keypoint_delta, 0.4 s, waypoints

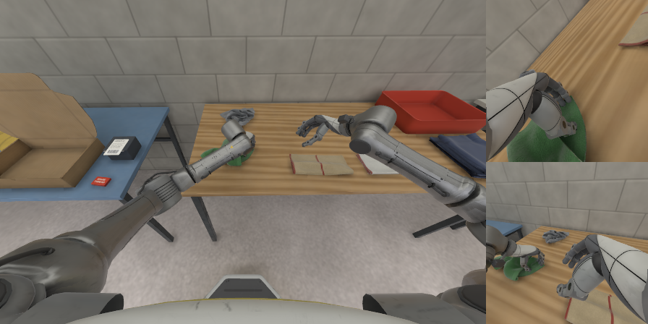R 237 421 496, -58 82 3, -4 -7 100, 45, tips 14 20 134, 25 81 135, 7 81 135, -11 82 131. L 26 605 606, 1 100 2, -46 2 -89, 43, tips 14 -21 133, 25 -80 135, 6 -80 135, -11 -81 131. Base. Head 0 49. Camera 623, 0 75 66, 100 0 0

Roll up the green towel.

R500501501500499505500500496t500500500i500500500m500500500r500499500 L500504500509500518490501482t502481497i499510499m500505499r500505500 B500500500
